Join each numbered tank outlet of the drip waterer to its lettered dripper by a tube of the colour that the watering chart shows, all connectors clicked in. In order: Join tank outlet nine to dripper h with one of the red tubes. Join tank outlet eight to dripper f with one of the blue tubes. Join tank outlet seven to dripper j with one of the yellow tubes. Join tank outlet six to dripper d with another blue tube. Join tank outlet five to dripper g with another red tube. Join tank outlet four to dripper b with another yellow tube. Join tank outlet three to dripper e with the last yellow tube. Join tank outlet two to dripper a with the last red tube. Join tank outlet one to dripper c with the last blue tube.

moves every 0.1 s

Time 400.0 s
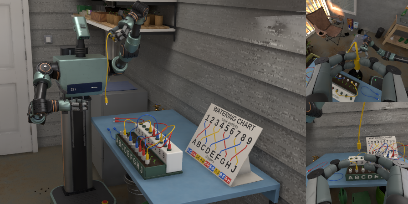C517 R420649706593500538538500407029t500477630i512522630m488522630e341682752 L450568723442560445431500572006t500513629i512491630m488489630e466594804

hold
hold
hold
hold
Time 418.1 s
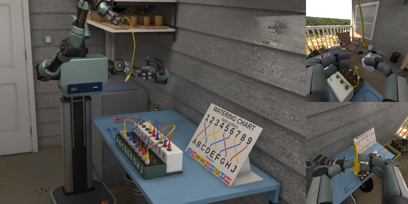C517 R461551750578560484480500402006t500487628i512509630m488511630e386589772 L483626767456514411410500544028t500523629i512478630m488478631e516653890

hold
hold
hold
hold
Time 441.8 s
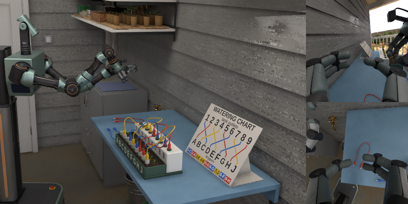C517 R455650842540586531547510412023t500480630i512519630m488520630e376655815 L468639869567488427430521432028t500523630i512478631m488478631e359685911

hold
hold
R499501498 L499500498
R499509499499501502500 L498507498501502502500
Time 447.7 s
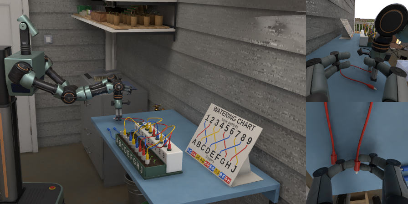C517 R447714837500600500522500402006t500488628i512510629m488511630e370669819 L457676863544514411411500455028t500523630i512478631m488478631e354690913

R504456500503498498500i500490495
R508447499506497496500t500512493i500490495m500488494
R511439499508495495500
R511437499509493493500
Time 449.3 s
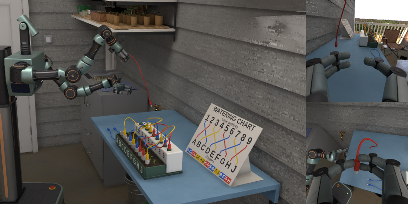C517 R458611836550575544561505421006t500487628i512510630m488511630e381632805 L457676863544514411411500455028t500523630i512478631m488478631e354690913

R494453496504496487500
R495467497502497491500
R496482499501498495500
R498494500
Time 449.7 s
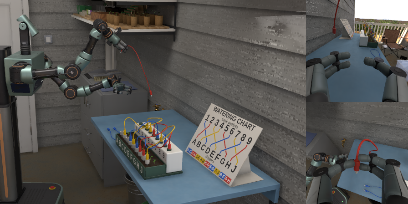C517 R457600835556568547564500424006t500487628i512510630m488511630e381627803 L457676863544514411411500455028t500523630i512478631m488478631e354690913

hold
hold
hold
hold
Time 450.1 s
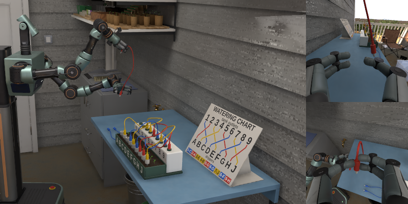C517 R457600835556568548564500424006t500487628i512510630m488511630e381627803 L457676863544514411411500455028t500523630i512478631m488478631e354690913

hold
hold
hold
hold
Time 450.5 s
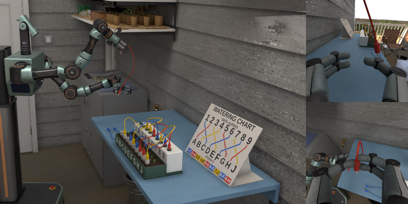C517 R457600835556568548564500424006t500487628i512510630m488511630e381627803 L457676863544514411411500455028t500523630i512478631m488478631e354690913

hold
hold
hold
hold
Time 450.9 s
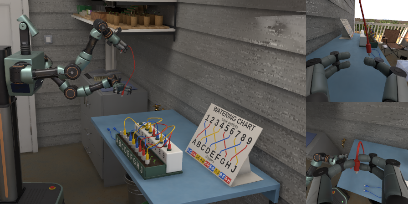C517 R457600835556568548564500424006t500487628i512510630m488511630e381627803 L457676863544514411411500455028t500523630i512478631m488478631e354690913

hold
hold
hold
hold
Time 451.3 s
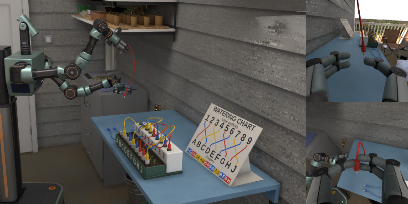C517 R457600835556568548564500424006t500487628i512510630m488511630e381627803 L457676863544514411411500455028t500523630i512478631m488478631e354690913

hold
hold
hold
hold
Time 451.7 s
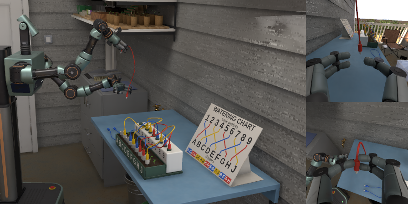C517 R457600835556568548564500424006t500487628i512510630m488511630e381627803 L457676863544514411411500455028t500523630i512478631m488478631e354690913

hold
hold
hold
hold
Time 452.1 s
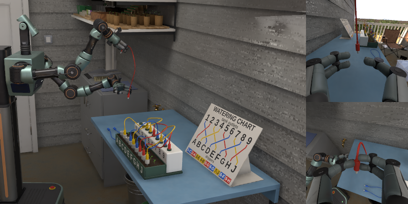C517 R457600835556568548564500424006t500487628i512510630m488511630e381627803 L457676863544514411411500455028t500523630i512478631m488478631e354690913

hold
hold
hold
hold
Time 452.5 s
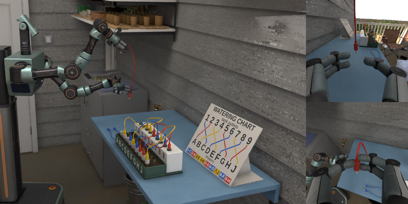C517 R457600835556568548564500424006t500487628i512510630m488511630e381627803 L457676863544514411411500455028t500523630i512478631m488478631e354690913

hold
hold
hold
hold
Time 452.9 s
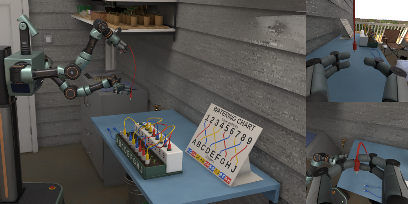C517 R457600835556568548564500424006t500487628i512510630m488511630e381627803 L457676863544514411411500455028t500523630i512478631m488478631e354690913

hold
hold
hold
hold
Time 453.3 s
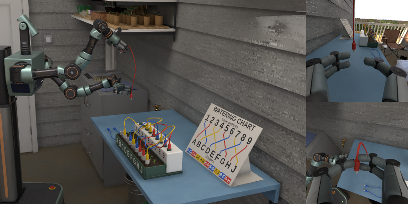C517 R457600835556568548564500424006t500487628i512510630m488511630e381627803 L457676863544514411411500455028t500523630i512478631m488478631e354690913

hold
hold
hold
hold
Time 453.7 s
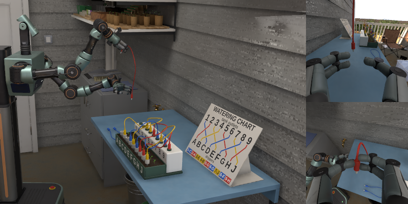C517 R457600835556568548564500424006t500487628i512510630m488511630e381627803 L457676863544514411411500455028t500523630i512478631m488478631e354690913

hold
hold
hold
hold
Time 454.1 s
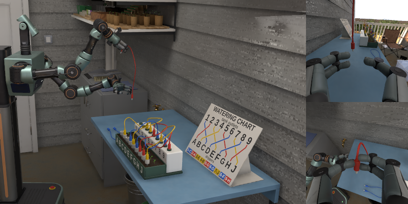C517 R457600835556568548564500424006t500487628i512510630m488511630e381627803 L457676863544514411411500455028t500523630i512478631m488478631e354690913

hold
hold
hold
hold
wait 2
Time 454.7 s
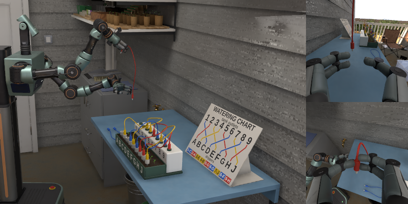C517 R457600835556568548564500424006t500487628i512510630m488511630e381627803 L457676863544514411411500455028t500523630i512478631m488478631e354690913

L503498495501500500500
L509497490503500499500
L515496484504500498500
L519496479505499498500
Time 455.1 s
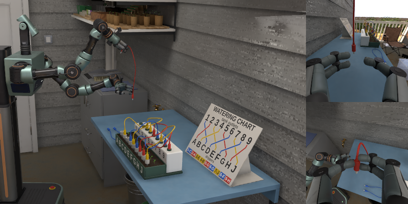C517 R457600835556568547564500424006t500487628i512510630m488511630e381627803 L461676858545517412411503455028t500523630i512478631m488478631e357687911

L521497474505499498500
L520499472504499499500
L516502475
L511502480
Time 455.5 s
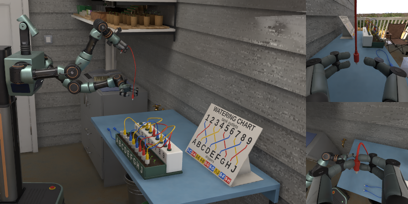C517 R457600835556568547564500424006t500487628i512510630m488511630e381627803 L469676848545520413411506455028t500523630i512478631m488478631e363678904

R498499501 L507502486
L504501491
L501500496
hold
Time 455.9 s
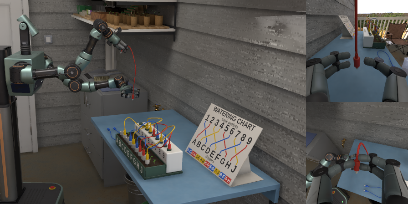C517 R457600835556568547564500424006t500487628i512510630m488511630e381627803 L471677844546520413411506455028t500523630i512478631m488478631e365675902

hold
hold
L500498499500500498500t500494500i500505500m500505500
L501498499500499497500
L500498499i500505500m500505500
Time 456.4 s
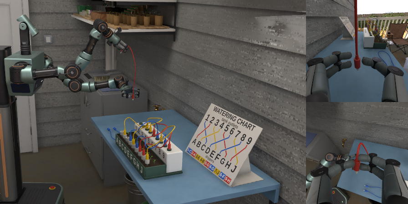C517 R457600835556568548564500424006t500487628i512510630m488511630e381627803 L472677844547519414412509454020t500518630i512482631m488482631e365674902

Lt500497500i500505500m500505500
Li500505500m500505500
Lt500497500i500505500m500505500
Lt500497500i500505500m500505500
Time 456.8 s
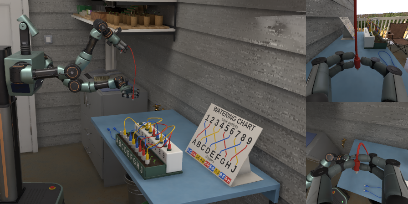C517 R457600835556568548564500424006t500487628i512510630m488511630e381627803 L472677844547519414412509454011t500516630i512487631m488487631e365675902

R499500500501500499500 L499498501t500496500i500505500m500505500
R503507502502497498500 L503492505502497501500t500501499i500505500m500500499
R508516504504494496500 L509483511504493502500t500495496i500504497m500505497
R514528506506491493500 L514472519505489502500t500489493i500508495m500509495
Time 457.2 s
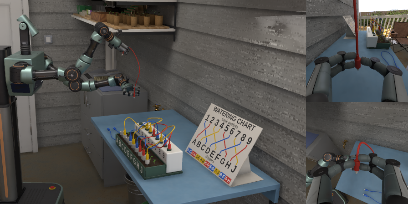C517 R459604836556563553569500427006t500487628i512510630m488511630e382631802 L475673847552523418415509449008t500515629i512491630m488489630e366674902

R517536507509488489500 L518465525505485502500t500484491i500511493m500512494
R516543507511487487500 L519458530504481501500i500510494
R513546506513488486500 L518453532503480500500
R509547503514490485500 L515450534501479499500m500512494
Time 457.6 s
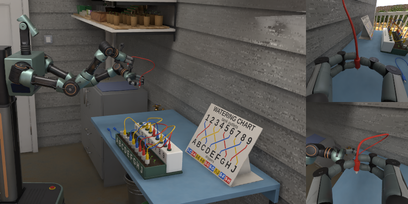C517 R466622839555543571580497440006t500487628i512510630m488511630e380651797 L484656859571527435430511429006t500513629i512491630m488490630e368670903

R505545499515493485500 L512450535499480498500
R500543495515496485500 L508453532497481496500
R496543491515498486500 L505455530497483496500
R493537488514500488500 L501466522497487497500
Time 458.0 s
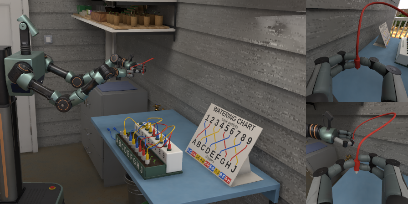C517 R466639837558516580582492443006t500487628i512510630m488511630e370675791 L488637872586522454451510414006t500513629i512491630m488490630e370667903

R492533487512502490500 L500473517498491497500
R492525489509503492500 L499487509499495498500
R494518492506502494500
R496509495504501497500
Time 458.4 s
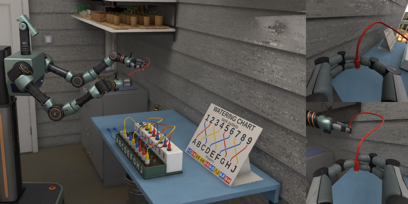C517 R464649832561501579579490439006t500487628i512510630m488511630e360688786 L488632876589519459457510411006t500513629i512491630m488490630e370666903

hold
hold
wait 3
R499498501
R499498502
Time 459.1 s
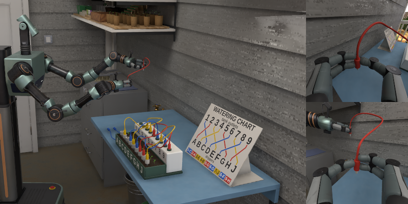C517 R464649832561500579579491439006t500487628i512510630m488511630e359689786 L488632876589519459456510411006t500513629i512491630m488490630e370666903

hold
hold
hold
B501499497
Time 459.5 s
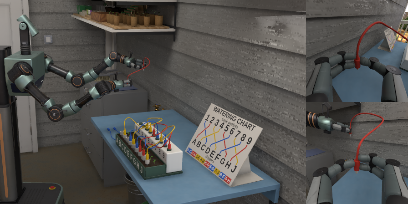C517 R464649832561500579579491439006t500487628i512510630m488511630e359689786 L488632876589519459456510411006t500513629i512491630m488490630e370666903

B504496487
B509492472
B513487457
B517483444
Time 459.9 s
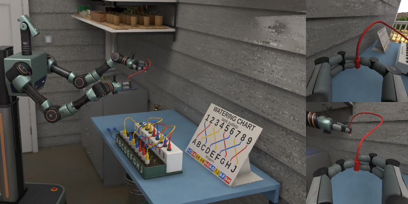C517 R465649813568500573573491432006t500487628i512510630m488511630e357689778 L493633854585519451449510415006t500513629i512491630m488490630e377666894

B520480434
B522478426
B521478425
B522477423
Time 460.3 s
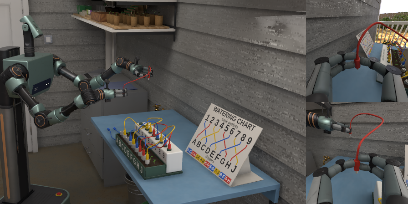C517 R462649766582500557557491418006t500487628i512510630m488511630e349689755 L498633800573520434432510427006t500513629i512491630m488490630e391666866

B520479428
B519480434
B516483444
B513488457
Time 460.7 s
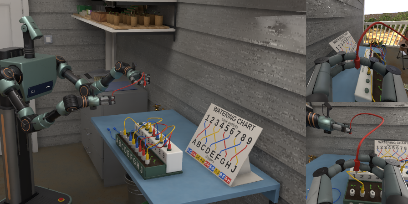C517 R450649727591500542542491410006t500487628i512510630m488511630e337689736 L492633754560520423420510441006t500513629i512491630m488490630e399666837

B508492471
B504497487
hold
hold
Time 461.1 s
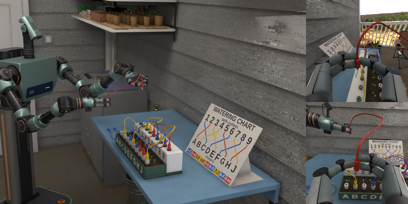C517 R447649721592500539538491408006t500487628i512510630m488511630e333689732 L490632747557519420418510444006t500513629i512491630m488490630e400666829

hold
hold
hold
hold
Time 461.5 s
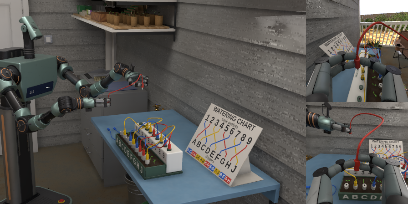C517 R447649721592500539538491408006t500487628i512510630m488511630e333689732 L490633746557519420418510444006t500513629i512491630m488490630e400666829

hold
hold
R499505501 L500508500
R499512501 L500519498
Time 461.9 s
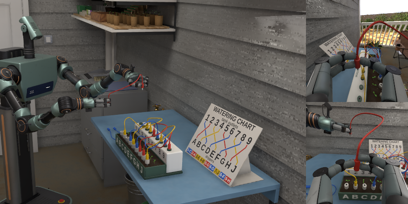C517 R447650721592500539538491408006t500487628i512510630m488511630e333689732 L490635746557519420418510444006t500513629i512491630m488490630e400666829

R499521501 L501534495
R499526501 L502542494499500500500
R499533501 L503552493
R499538501 L504554492
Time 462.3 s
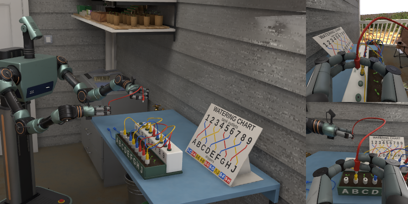C517 R447662721592500539538491408006t500487628i512510630m488511630e330692734 L491653743557519420418510444006t500513629i512491630m488490630e397673830

R499541501 L503553492499500500500
R499541501 L503547492
R499537501 L502539492
R500529501 L502528493
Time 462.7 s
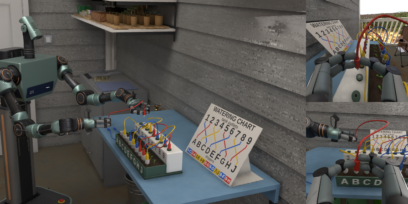C517 R447678721592500539538491408006t500487628i512510630m488511630e326696737 L493672740557518420418509443006t500513629i512491630m488490630e395676831

R499522501 L501521494
R499515501 L500515495
R499508501 L499507498
hold
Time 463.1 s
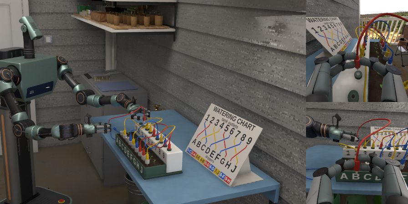C517 R448684721592500539538491408006t500487628i512510630m488511630e325697738 L493677738557518420418509443006t500513629i512491630m488490630e395676830

R499499501
L499499501
hold
hold
hold
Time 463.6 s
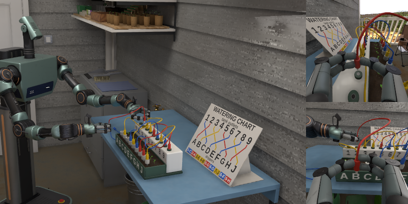C517 R447684721592500539538491408006t500487628i512510630m488511630e325697738 L494677738557519420418509443006t500513629i512491630m488490630e395675830

hold
hold
hold
R499498500
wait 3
L498502501
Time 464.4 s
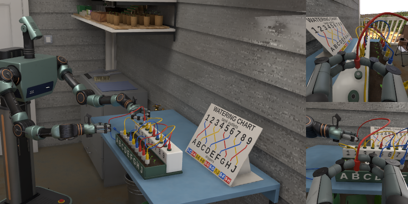C517 R447684721592500539538491408006t500487628i512510630m488511630e325697738 L494677738557519420418509443006t500513629i512491630m488490630e395675830

L497505501499500500500
L497508501
L498507501
L499506501
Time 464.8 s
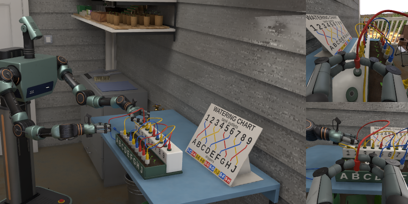C517 R447684721592500539538491408006t500487628i512510630m488511630e325697738 L493681737557518420418509443006t500513629i512491630m488490630e394676830

L499506501
L499506501
L499506501500500501500
L499508501
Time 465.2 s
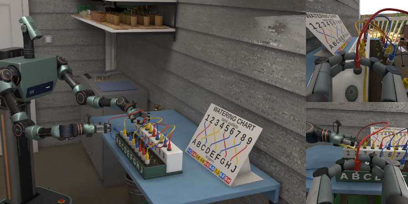C517 R447684721592500539538491408006t500487628i512510630m488511630e325697738 L493683737557518420418508443006t500513629i512491630m488490630e395676831

L499510501501500501500
L499512501
L499513501501501502500
L499514501502501503500
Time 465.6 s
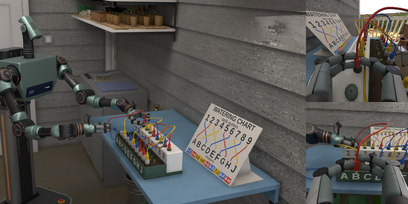C517 R447684721592500539538491408006t500487628i512510630m488511630e325697738 L493684737557519420418508444006t500513629i512491630m488490630e395675831

L499515501503500503500
L498515501501500500500
L498511501498500498500
L498507501
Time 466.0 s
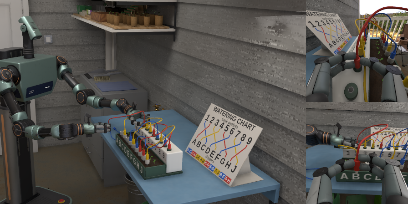C517 R447684721592500539538491408006t500487628i512510630m488511630e325697738 L493685737557517420418509443006t500513629i512491630m488490630e395675831

L498504501
L498503501501501501500
hold
R499499501
hold
